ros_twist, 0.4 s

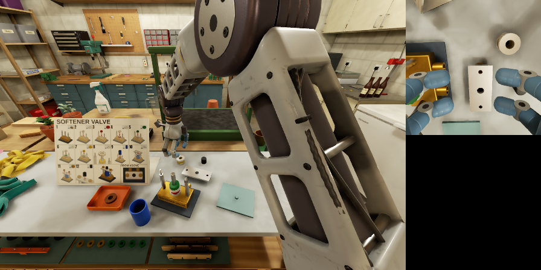R 794 303 142, 0 1 -100, 94 -33 0, 47, tips 18 -32 131, 18 31 131, -18 31 130, -18 -31 130. Camera 288 190 551, 84 0 -54, 0 -100 0

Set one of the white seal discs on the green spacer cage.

twist: {linear: {x: 0.154, y: 0.005, z: -0.153}, angular: {x: 0.00, y: 0.00, z: 0.00}}
gripper: {position: 0.048}
thumb: {thumb_x: 0.000, thumb_y: 0.000, thumb_z: 0.000}
index: {index_x: 0.000, index_y: 0.000, index_z: 0.000}
middle: {middle_x: 0.000, middle_y: 0.000, middle_z: 0.000}
ring: {ring_x: 0.000, ring_y: 0.000, ring_z: 0.000}
